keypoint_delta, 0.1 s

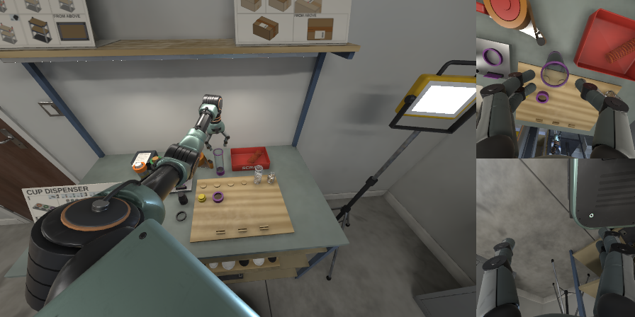R 240 1057 -225, 11 99 9, -79 4 61, 126, tips 0 -75 146, 12 74 147, -12 74 147. L -110 532 665, 0 100 0, 96 0 29, 62, tips 0 40 146, 12 -39 147, -12 -39 147. Base. Head 35 43. Camera 1599, 0 69 73, 100 0 0

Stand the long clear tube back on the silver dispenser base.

Ri500500500 L500503500504500501496501498t500500500i500500500m500500500 B500500500 E499500
